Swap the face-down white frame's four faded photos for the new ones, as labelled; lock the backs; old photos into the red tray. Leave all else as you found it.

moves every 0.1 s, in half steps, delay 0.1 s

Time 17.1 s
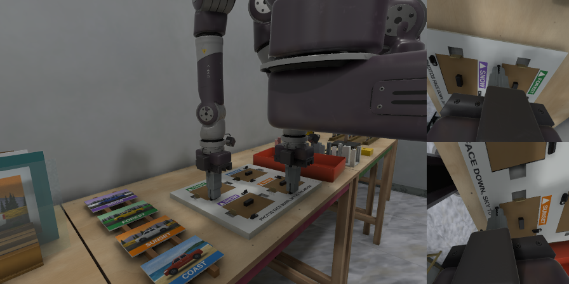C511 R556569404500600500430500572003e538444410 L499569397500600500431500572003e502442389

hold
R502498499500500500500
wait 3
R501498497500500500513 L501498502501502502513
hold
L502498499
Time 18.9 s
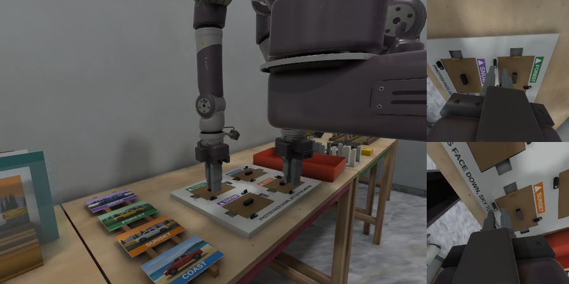C511 R555564406500600500451500587016e540439412 L498564400500600501450500587016e503437390

R497496541500522500500 L494496540498524501500
R492500574500532500500 L492500574498532501500
R492504594500538500500 L488504594497538503500
R491506596502540499500 L489504595499540503500
R491508581502540499500 L492506578501540502500
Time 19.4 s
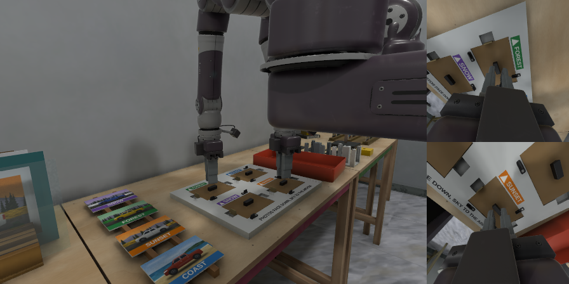C511 R554565426500600499478501598016e549437429 L496564419500600499478501598016e506442394

R493508561502542499500 L494508560502542499500
R496504535502560499500 L498504534502560499500
R497502512502584499500 L499500512502584499500
R499498498502596499500 L500498500502596499500
R500498496502594499500 L500500496502592499500
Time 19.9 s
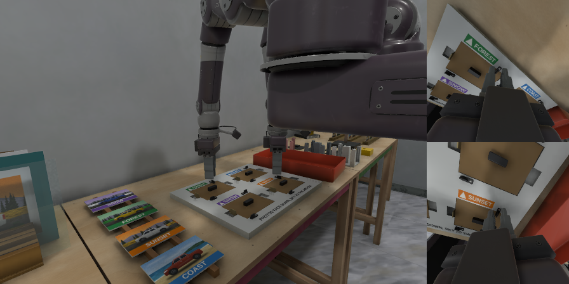C511 R553566435500600500541500591016e552438434 L496565427500600500541500591016e507447395

R499504498502572499500 L501506497502570499500
R500512500500544500500 L499512498500544500500
R499514498500520500500 L499514498500522500500
R501512497 L501512497
R501506497
